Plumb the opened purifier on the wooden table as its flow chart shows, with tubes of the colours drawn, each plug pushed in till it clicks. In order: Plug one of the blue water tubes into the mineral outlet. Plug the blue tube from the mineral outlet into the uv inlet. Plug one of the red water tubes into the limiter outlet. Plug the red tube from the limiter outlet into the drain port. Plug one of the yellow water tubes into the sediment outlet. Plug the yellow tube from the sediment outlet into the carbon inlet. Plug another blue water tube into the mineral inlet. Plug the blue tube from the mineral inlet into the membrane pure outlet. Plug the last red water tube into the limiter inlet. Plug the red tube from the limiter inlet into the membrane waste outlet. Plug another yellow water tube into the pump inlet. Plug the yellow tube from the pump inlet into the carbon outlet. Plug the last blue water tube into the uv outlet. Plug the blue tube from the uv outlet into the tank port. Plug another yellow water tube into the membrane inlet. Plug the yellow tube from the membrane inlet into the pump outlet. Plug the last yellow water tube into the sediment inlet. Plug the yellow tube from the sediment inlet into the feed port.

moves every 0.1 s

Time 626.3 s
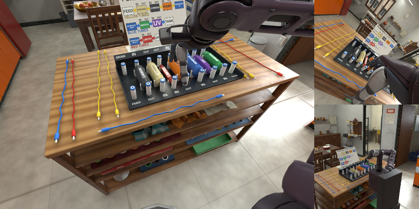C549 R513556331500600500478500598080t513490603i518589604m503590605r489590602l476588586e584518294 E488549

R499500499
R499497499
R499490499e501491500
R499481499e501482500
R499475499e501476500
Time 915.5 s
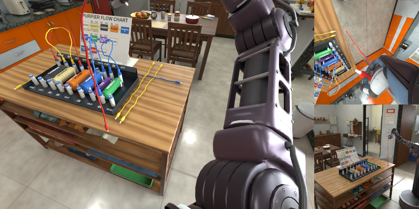C546 R473516361444534575446554435002t514528590i516549592m505538553r492536547l482535542e554529327 E459546

hold
Rt503518489i504480485
hold
hold
hold
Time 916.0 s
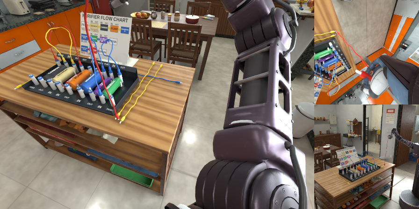C546 R473516361444535575446554435002t513528589i516548592m505538553r492536547l482535542e554528327 E459546

hold
hold
Rt505519490
hold
hold
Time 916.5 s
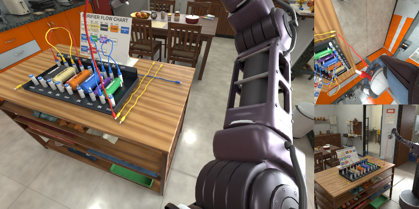C546 R473516361444535575447554435002t513528590i516548592m505538553r492536547l482535542e554528327 E459546

hold
hold
hold
hold
hold
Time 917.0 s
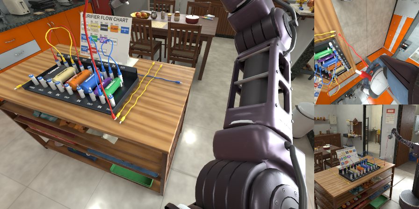C546 R473516361444535575446554435002t513528590i516548592m505538553r492536547l482535542e554528327 E459546

hold
hold
hold
hold
hold
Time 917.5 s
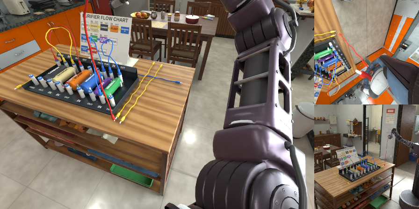C546 R473516361444535575446554435002t513528589i516548592m505538553r492536547l482535542e554528327 E459546

hold
hold
Rt506519490
hold
hold
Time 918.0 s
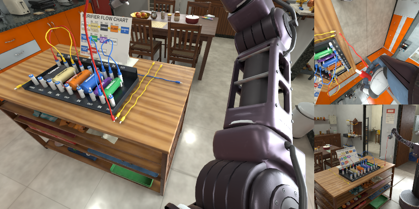C546 R473516361444535575446554435002t514528590i516548592m505538553r492536547l482535542e554528327 E459546

hold
hold
hold
hold
hold
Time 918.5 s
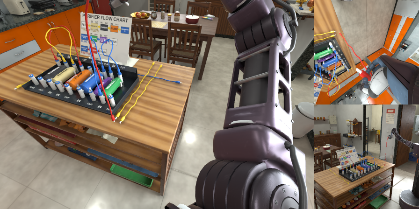C546 R473516361444535575446554435002t515528590i516548592m505538553r492536547l482535542e554528327 E459546

hold
hold
hold
hold
hold
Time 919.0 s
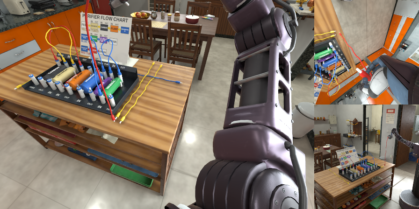C546 R473516361444535575446554435002t515528590i516548592m505538553r492536547l482535542e554528327 E459546

hold
hold
R499500499501499501500
hold
R500500498502498503500e508501497
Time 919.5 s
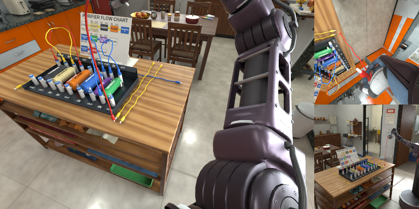C546 R473516361443533575447554435002t515528590i516548592m505538553r492536547l482535542e554529327 E459546

R500499498504496504500
R501499498505495506500
R500500498505494506500
R500500499505495506500
R499500499504496505500
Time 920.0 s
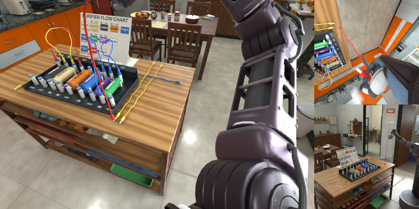C546 R473516361434521572447554435002t515528590i516548592m505538553r492536547l482535542e559532326 E459546

R499499498503497503500
R499499498502498502500
hold
hold
hold
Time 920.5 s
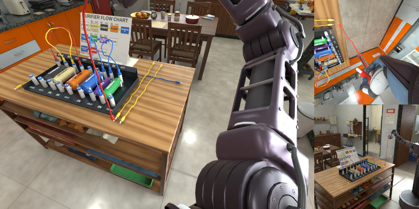C546 R472515361432517571447555435002t515528590i516548592m505538553r492536547l482535542e560534325 E459546

hold
hold
hold
hold
hold
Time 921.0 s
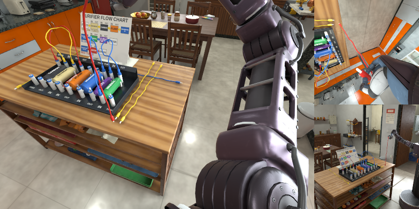C546 R472515361432518571447555435002t515528590i516548592m505538553r492536547l482535542e560534325 E459546

hold
hold
hold
hold
hold
